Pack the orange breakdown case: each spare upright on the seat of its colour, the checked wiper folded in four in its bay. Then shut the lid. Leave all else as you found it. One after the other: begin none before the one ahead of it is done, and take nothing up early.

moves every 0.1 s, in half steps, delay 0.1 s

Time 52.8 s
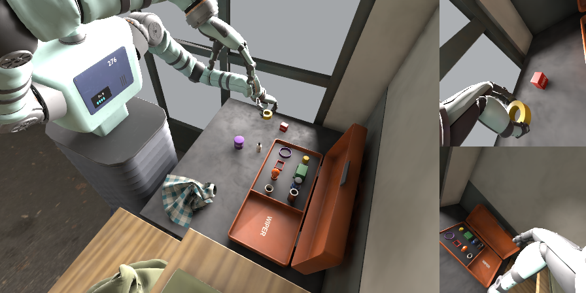C551 R504575361500600500588500452081t513490603i518589604m503590605e428530321 L549682441500600500409500459041t513488605i518436605m503434605e470650479

L539482425500534500500
L542494422498534500500
L540496419499536498500
L540496419500536498500
L540496419500536500500
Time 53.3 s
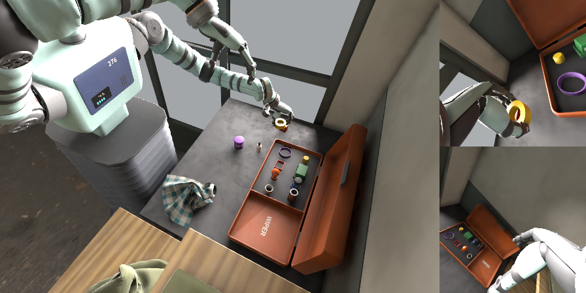C551 R504575361500600500588500452081t513490603i518589604m503590605e428530321 L561679421500600501400500491041t513488605i518436605m503434605e482645471

L540496419498536500500
L540496419498536500500
L540496419498534500500
L540496421498534500500
L540500421499536498500
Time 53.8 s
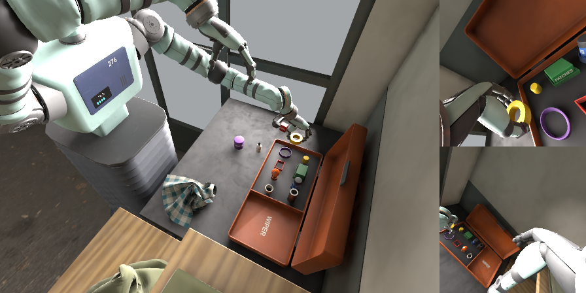C551 R504575361500600500588500452081t513490603i518589604m503590605e428530321 L572679399499600501403499524041t513488605i518436605m503434605e494637456

L536506429499534498500
L525516448498526500500
L511522470500518500500
L503514486500510498500
L499504498
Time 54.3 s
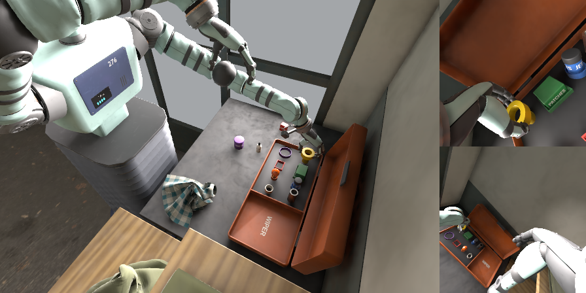C551 R504575361500600500588500452081t513490603i518589604m503590605e428530321 L580683385499600501412499547041t513488605i518436605m503434605e500626438

hold
hold
hold
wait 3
L494494501
hold
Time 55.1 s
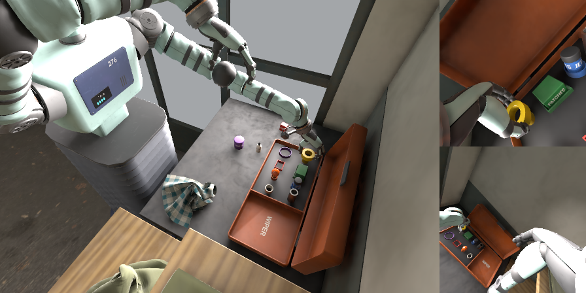C551 R504575361500600500588500452081t513490603i518589604m503590605e428530321 L580684384500600501412500547041t513488605i518436605m503434605e500626437

hold
hold
L496498499
L496502499
L494504499
L494506499
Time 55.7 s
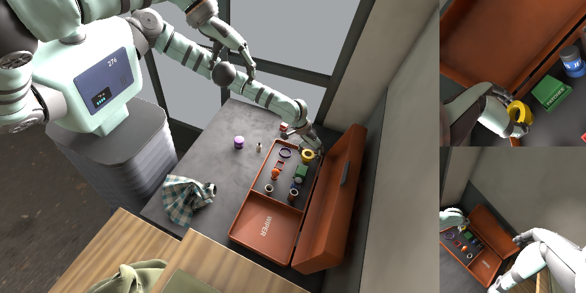C551 R504575361500600500588500452081t513490603i518589604m503590605e428530321 L580685384500600500412500547041t513488605i518436605m503434605e500626437

L494506499
L495504497
L496506499
L496508501
L496506499
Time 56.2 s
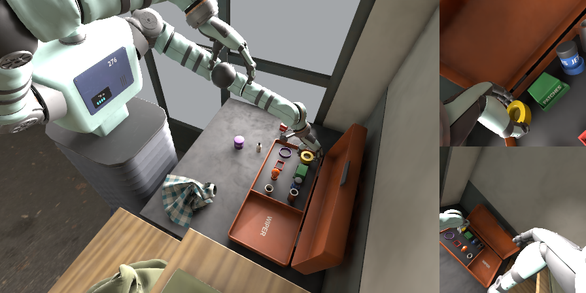C551 R504575361500600500588500452081t513490603i518589604m503590605e428530321 L580688384500600501412500547041t513488605i518436605m503434605e500626435

L496506501
L496506501
L496506501
L496506501t499488498i499507499
L496504499
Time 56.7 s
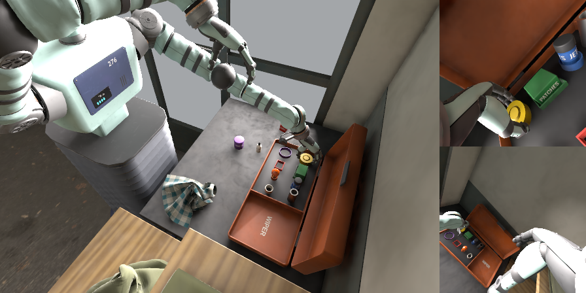C551 R504575361500600500588500452081t513490603i518589604m503590605e428530321 L580691384500600500412500547041t513488605i518436605m503434605e499626433

L494504501
hold
hold
L496500501t500490499i500506499m501503500
Lt500496500i500502500m500501500
L495498503t500501500i500499500m500499500
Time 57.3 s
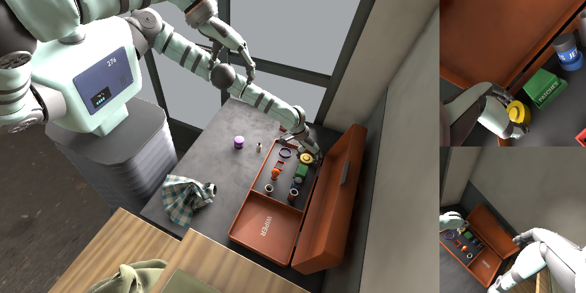C551 R504575361500600500588500452081t513490603i518589604m503590605e428530321 L580691384500600501412500547041t512488604i517436605m503434605e499625431

L495496503
Lt500501500i500498500m500498500
L494490501t500502500i500498500m500497500
L494464501t500504500i500495500m500495500
L491438502t500509500i500489500m500490500
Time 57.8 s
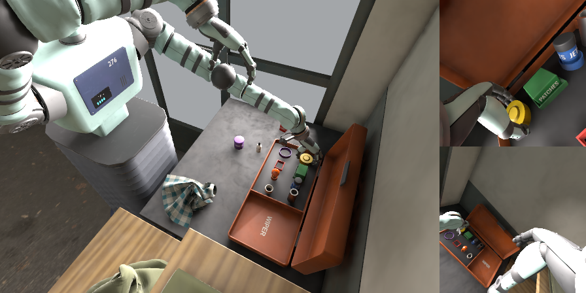C551 R504575361500600500588500452081t513490603i518589604m503590605e428530321 L580691384500600501412500547046t513491604i517433605m503432605e499626432

L475422508i500489500m500491500e503512563
L453418517
L423444527
L403474534
L396492536
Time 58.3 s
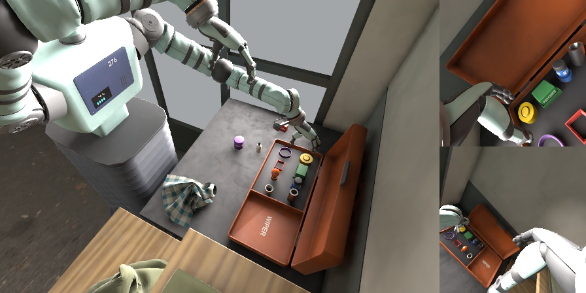C551 R504575361500600500588500452081t513490603i518589604m503590605e428530321 L570674387501600501412500547065t513499604i517422605m503422605e498632452

L394498536
L394498536
L394498536499502504500
L394498536
L394500536
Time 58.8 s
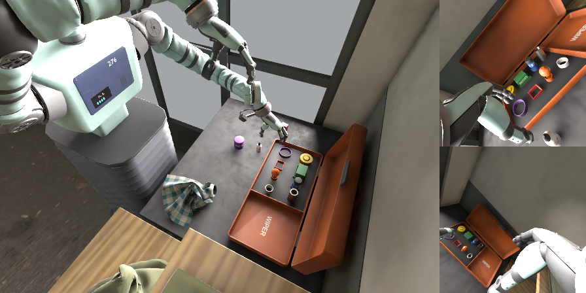C551 R504575361500600500588500452081t513490603i518589604m503590605e428530321 L542673398501600500412501548066t513500604i517421605m503422605e485642472

L398502537
L406506532
L433516523
L460522513
L483516504
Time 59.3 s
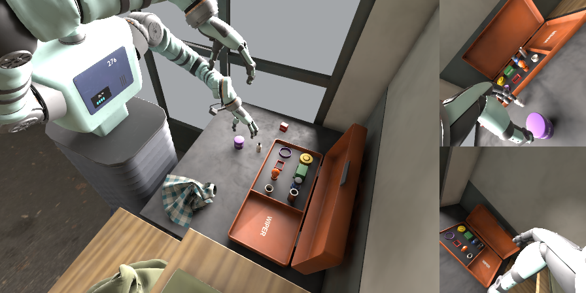C551 R504575361500600500588500452081t513490603i518589604m503590605e428530321 L518675407500600500412500548066t513500604i517421605m503422605e470647486

L494506501
L496500499
hold
hold
hold
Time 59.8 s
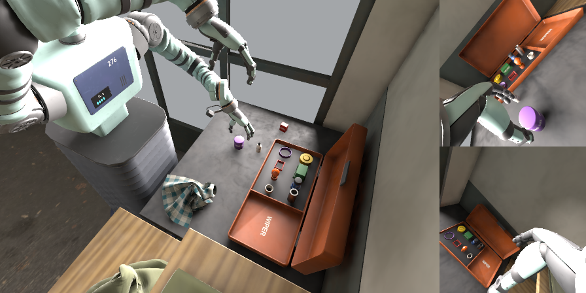C551 R504575361500600500588500452081t513490603i518589604m503590605e428530321 L515678408499600500412499548066t513500604i517421605m503422605e468647487

hold
hold
L500498498
hold
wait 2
L496504499t500494500i500505500m500505500
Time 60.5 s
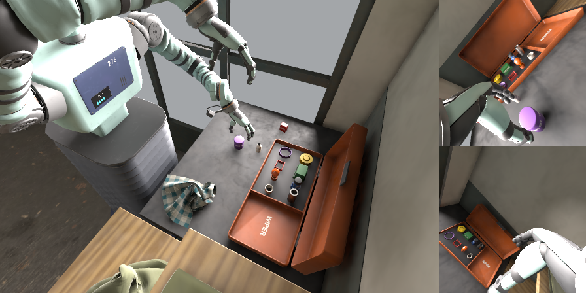C551 R504575361500600500588500452081t513490603i518589604m503590605e428530321 L516678407499600500412499548066t513500604i517421605m503422605e468647487

L497514497500500498500
L497520497t500498500i500501500m500501500
L496522499t500495500i500503500m500502500
L496520499t500499500i500502500
L498518500500498500500t500496500i500503500
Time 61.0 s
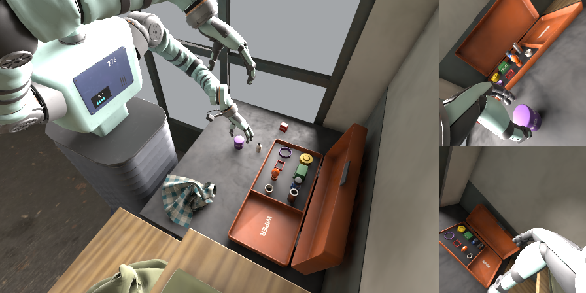C551 R504575361500600500588500452081t513490603i518589604m503590605e428530321 L515683407500600500412500548055t513494604i517426605m503426605e467649486

L498512500t500501500i500501500
L498506500t500501500
hold
L498498500
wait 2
Lt500497500i500503500m500503500
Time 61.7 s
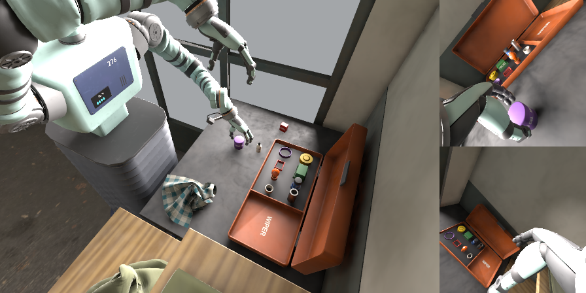C551 R504575361500600500588500452081t513490603i518589604m503590605e428530321 L515686407500600500412500547054t513494604i517428605m503427605e465649486

L497496497t500495500i500505500m500505500
Lt500495500i500505500m500505500
Lt500495500i500505500m500505500
Lt500496500i500505500m500505500
Lt500496500i500505500m500505500
Lt500496500i500505500m500505500
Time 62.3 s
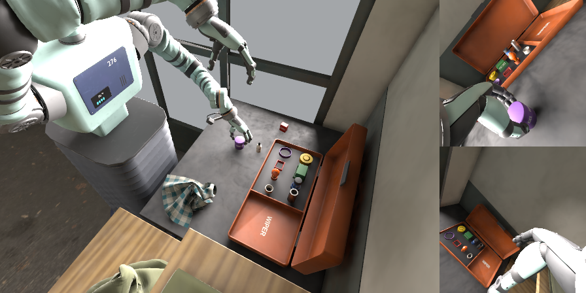C551 R504575361500600500588500452081t513490603i518589604m503590605e428530321 L515686407500600500412500547041t513488604i517435605m503434605e465649486

Lt500501500i501500500m500505500
Lt500497500i500501500m500500499
Lt500492499i500504499m500500499
Lt500490499i500505499
Lt500492499m500502500
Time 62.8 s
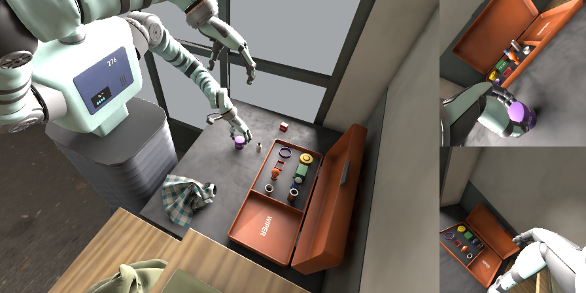C551 R504575361500600500588500452081t513490603i518589604m503590605e428530321 L515686407500600500412500547038t513487605i518437605m503436605e465649486

L498496500500500498500t501492499i500506499m500504500
hold
hold
L498468500t501491499
L500438498
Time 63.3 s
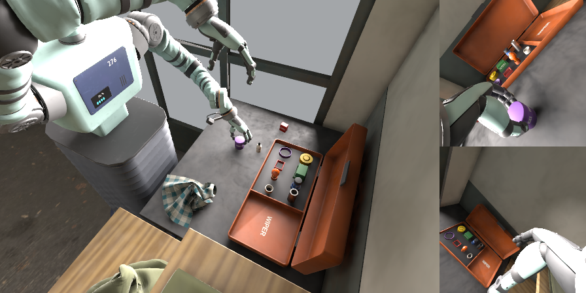C551 R504575361500600500588500452081t513490603i518589604m503590605e428530321 L515685407500600500412500547037t513486605i518437605m503437605e465650486

L516418496e541480493
L535414490t501490498i499507499
L564438481t501489498
L591468475m500504499
L601486473
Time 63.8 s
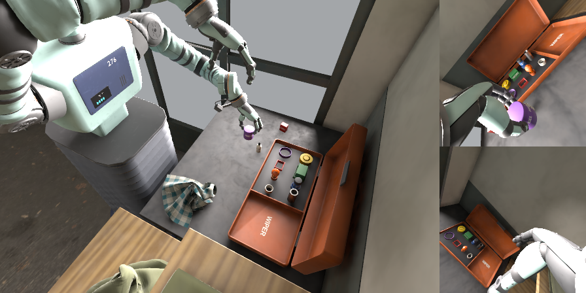C551 R504575361500600500588500452081t513490603i518589604m503590605e428530321 L527668404500600500412500547036t513486604i517437605m503437605e476645482

L604494472i500508499
L602496471
L599502473
L584522477
L562544482
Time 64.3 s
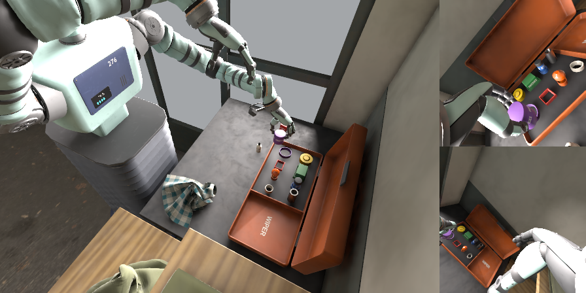C551 R504575361500600500588500452081t513490603i518589604m503590605e428530321 L555668396500600500412499547036t513486604i518437605m503437605e491638468

L535550490
L511542497
L500524500
L496508501
hold
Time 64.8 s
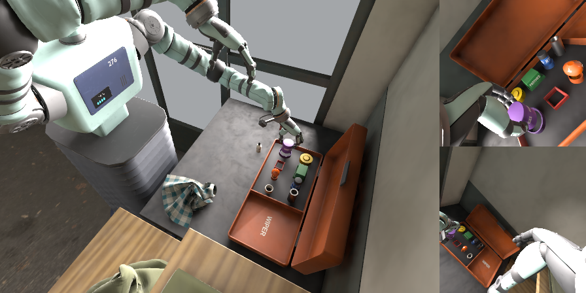C551 R504575361500600500588500452081t513490603i518589604m503590605e428530321 L562678394500600500412500547036t513486604i518437605m503437605e492638461

hold
hold
L498500500
L498504500
L496506499
L496506499
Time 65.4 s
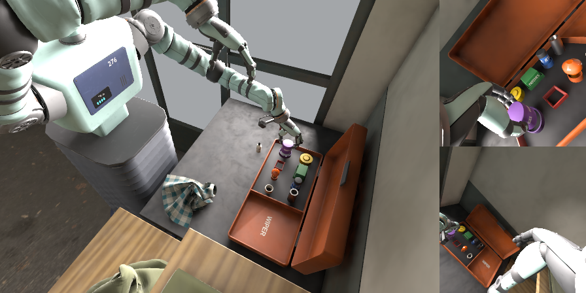C551 R504575361500600500588500452081t513490603i518589604m503590605e428530321 L562680394501600500412500547036t513486604i518437605m503437605e492638461

L496506499
L496508499t500489499m501504499
L498508500
L498506500
L498506500
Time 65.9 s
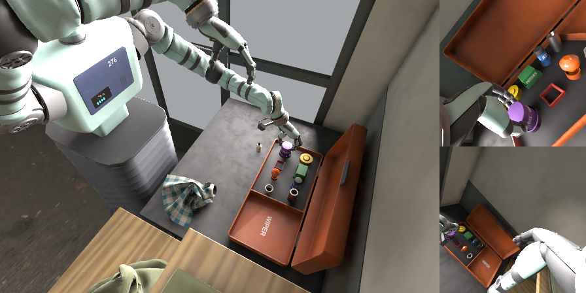C551 R504575361500600500588500452081t513490603i518589604m503590605e428530321 L562683394501600500412500547036t513486605i518438605m504437605e491639460

L498508500
L496508499
L496506499
hold
L498496500
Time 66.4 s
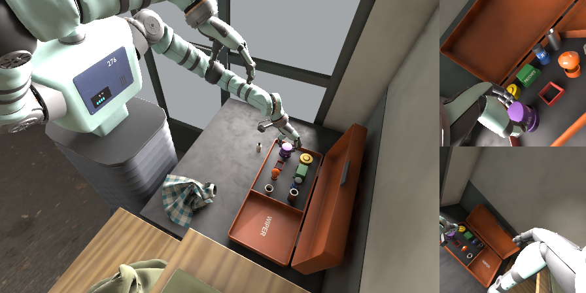C551 R504575361500600500588500452081t513490603i518589604m503590605e428530321 L562685394501600500412501547036t512486605i518438605m504437605e491640460

hold
hold
hold
hold
hold
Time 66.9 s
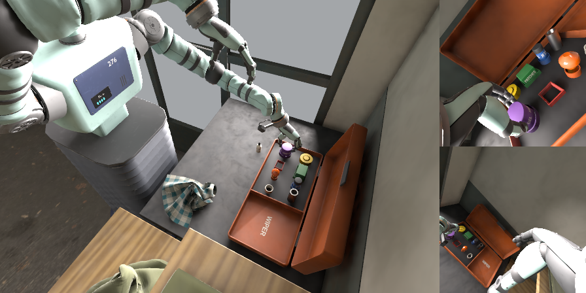C551 R504575361500600500588500452081t513490603i518589604m503590605e428530321 L562684394501600500412500547036t512486605i518438605m504437605e491640460

L496496499t501494499i500503499m500502499
Lt500501500i500501500m500501500
L498494500i500499500m500499500
L498492500t500501500i500498500m500498500
L496492499t500502500i500498500m500497500
L496488501t500503500i500497500m500497500
L499470506500490500500t500507500i500492500m500492500
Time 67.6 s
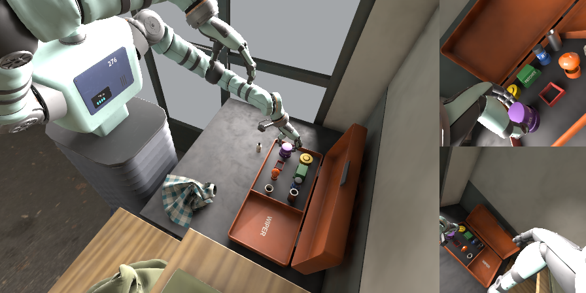C551 R504575361500600500588500452081t513490603i518589604m503590605e428530321 L562684394501600500412500547041t512489605i518435605m504435605e491639460

L500452510500480500500i500492500
L502454519500472500500t501504500
L501466529500466500500
L502480535500464500500m500499500
L503490538500464500500
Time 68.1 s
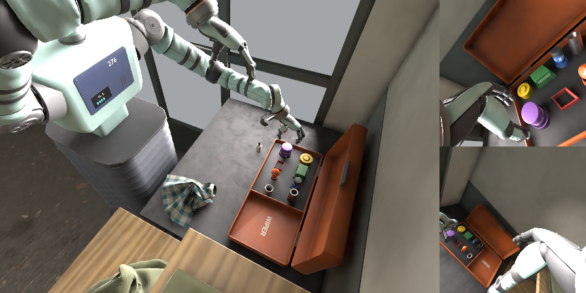C551 R504575361500600500588500452081t513490603i518589604m503590605e428530321 L562675399500600500404500528055t512495605i518427605m504427605e491639461

L505494538500464500500
L505496540500466500500
L503496540502466500500
L503496540502464500500
L505496540500464500500
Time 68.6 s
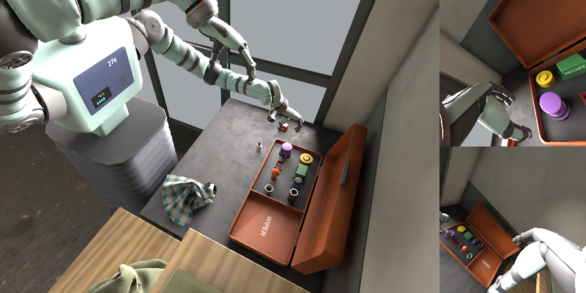C551 R504575361500600500588500452081t513490603i518589604m503590605e428530321 L564674410500600500400500495056t513495605i518427605m504427605e488642461

L505496540500464500500
L503498540502464500500
L503498540502466499500
L503498538502466499500e502498492
L503500538500466500500
